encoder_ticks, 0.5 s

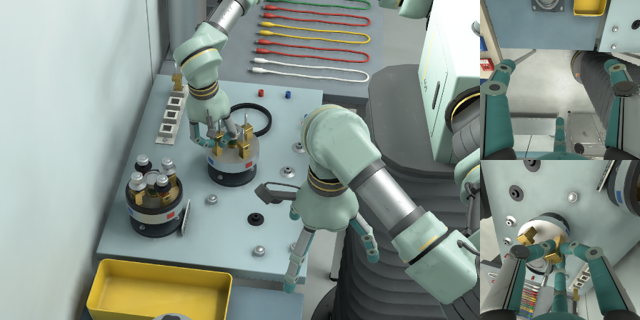R joints 98 11 -111 77 -103 97 -128, 525 -49 119, -12 -9 -99, 94 -34 -9, 11, tips 0 -16 147, 7 4 143, -14 9 146. L joints 127 78 -95 118 -129 149 -80, 329 412 329, 0 0 -100, 45 -89 0, 142, tips 0 82 147, 71 -41 147, -71 -41 147. Torso joints 382. Base. Camera 429 1178 1266, 2 -71 -70, -100 -5 2
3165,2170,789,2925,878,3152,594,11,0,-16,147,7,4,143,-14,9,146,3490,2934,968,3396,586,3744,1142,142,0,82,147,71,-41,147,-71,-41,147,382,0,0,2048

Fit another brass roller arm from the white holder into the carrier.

3162,2170,788,2926,876,3149,596,0,0,-7,142,6,4,143,-6,-3,140,3490,2934,968,3396,586,3744,1142,142,0,82,147,71,-41,147,-71,-41,147,382,0,0,2048
